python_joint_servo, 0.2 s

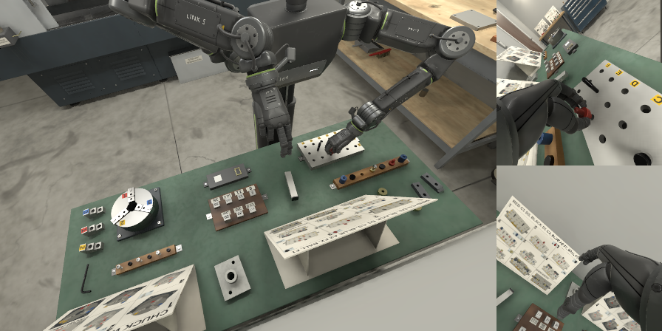R joints -9 132 29 125 101 -55 58, 447 -227 427, 0 0 -100, 100 0 0, 81, tips 13 -11 103, 20 89 104, 5 90 105, -8 33 56, -18 32 51. L joints 83 50 -127 126 64 -23 -8, 312 90 57, 0 0 -100, 0 100 0, 15, tips 13 -25 104, 20 -53 106, 6 -52 105, -8 -34 48, -18 -34 44. Torso joints 834. Base. Camera 758 -368 815, -55 11 -83, 32 94 -8
right.servo_j([-0.157, 2.299, 0.511, 2.185, 1.771, -0.961, 1.013])
right.gripper.move(0.081)
right.move_thumb(0.013, -0.011, 0.103)
right.move_index(0.020, 0.089, 0.104)
right.move_middle(0.005, 0.090, 0.105)
right.move_ring(-0.008, 0.033, 0.056)
right.move_little(-0.018, 0.032, 0.051)
left.servo_j([1.456, 0.873, -2.217, 2.204, 1.112, -0.406, -0.139])
left.gripper.move(0.015)
left.move_thumb(0.013, -0.025, 0.104)
left.move_index(0.020, -0.053, 0.106)
left.move_middle(0.006, -0.052, 0.105)
left.move_ring(-0.008, -0.034, 0.048)
left.move_little(-0.018, -0.034, 0.044)
torso.move(0.834)
base.move(0.000, 0.000, 0.000)

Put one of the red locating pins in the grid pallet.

right.move_thumb(0.013, -0.010, 0.103)
left.servo_j([1.443, 0.867, -2.218, 2.190, 1.107, -0.398, -0.142])
left.gripper.move(0.000)
left.move_thumb(0.013, -0.036, 0.102)
left.move_index(0.019, -0.046, 0.104)
left.move_middle(0.005, -0.048, 0.103)
left.move_ring(-0.008, -0.034, 0.047)
